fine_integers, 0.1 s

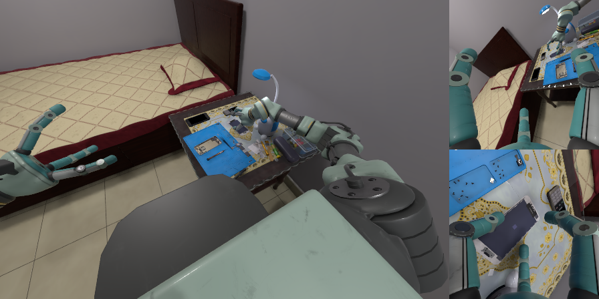R 621 -412 41, 65 6 -76, 47 -82 33, 69, tips 0 -42 147, 38 21 146, -37 21 146. L 462 141 326, 47 -88 -7, -87 -45 -17, 142, tips 0 82 147, 71 -41 147, -71 -41 147. Camera 91 -37 598, 55 -30 -78, -47 -88 0
62058,-41180,4134,26709,8697,10186,6909,0,-4225,14690,3762,2136,14649,-3662,2079,14638,46175,14087,32598,15739,-11416,16296,14210,0,8202,14656,7111,-4104,14652,-7109,-4107,14652

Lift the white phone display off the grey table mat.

62128,-41212,3771,26695,8694,10200,6880,0,-4237,14687,3735,2107,14645,-3688,2085,14626,46178,14082,32597,15728,-11416,16308,14210,0,8202,14656,7111,-4104,14652,-7109,-4107,14652
